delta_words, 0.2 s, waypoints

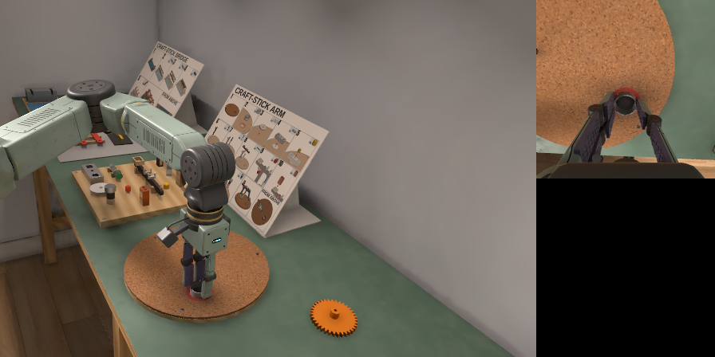R -58 538 625, 1 100 0, 63 -1 -78, 35. Base. Camera 560, 6 44 90, 99 -13 0

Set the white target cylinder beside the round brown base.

R up 1 tipright 1 open 14 B499500500
